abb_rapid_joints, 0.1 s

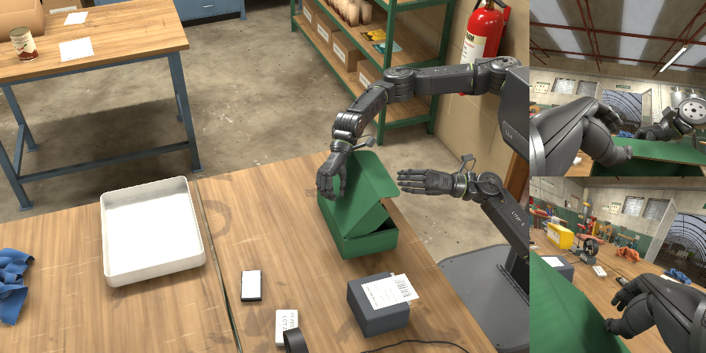R joints 84 26 -80 69 88 -40 23, 678 -19 935, 1 46 -89, 90 38 21, 20, tips 12 23 104, 18 56 105, 3 55 106, -10 55 102, -23 58 92. L joints 35 39 -49 134 -22 -54 108, 520 48 1010, 67 -67 -31, -66 -37 -65, 31, tips 13 -18 104, 17 -61 105, 4 -61 105, -10 -61 102, -24 -63 91. Torso joints 615. Base. Camera 1092 974 1915, -16 -75 -64, -96 27 -6
T_ROB_R: MoveAbsJ [83.7,26.3,-80.1,69.3,88.4,-40.4,22.7], vmax, fine, tool0;
T_ROB_R: g_MoveTo 20.1;
T_ROB_R: Set_thumb [12.5,23.0,104.5];
T_ROB_R: Set_index [17.8,55.9,105.4];
T_ROB_R: Set_middle [3.3,55.5,105.6];
T_ROB_R: Set_ring [-9.9,55.5,101.7];
T_ROB_R: Set_little [-22.9,57.8,91.6];
T_ROB_L: MoveAbsJ [35.4,38.8,-48.7,133.6,-22.1,-53.6,108.4], vmax, fine, tool0;
T_ROB_L: g_MoveTo 30.7;
T_ROB_L: Set_thumb [12.7,-17.5,104.2];
T_ROB_L: Set_index [17.5,-60.9,105.2];
T_ROB_L: Set_middle [3.5,-60.7,105.2];
T_ROB_L: Set_ring [-10.3,-61.1,101.9];
T_ROB_L: Set_little [-23.6,-62.6,91.5];
Set_torso [615.4];
Set_base [0.0,0.0,0.0];

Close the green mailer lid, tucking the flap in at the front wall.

T_ROB_R: MoveAbsJ [83.6,26.4,-80.1,69.4,88.3,-40.2,22.7], vmax, fine, tool0;
T_ROB_R: g_MoveTo 22.9;
T_ROB_R: Set_thumb [12.9,20.6,104.6];
T_ROB_R: Set_index [17.7,56.5,105.6];
T_ROB_R: Set_little [-22.9,57.8,91.5];
T_ROB_L: MoveAbsJ [44.1,37.6,-56.2,130.3,-16.5,-50.5,99.4], vmax, fine, tool0;
T_ROB_L: Set_thumb [12.4,-17.4,104.2];
T_ROB_L: Set_index [17.3,-61.2,105.5];
T_ROB_L: Set_middle [3.6,-60.0,105.1];
T_ROB_L: Set_little [-23.6,-62.5,91.5];
Set_base [-0.1,0.0,0.0];
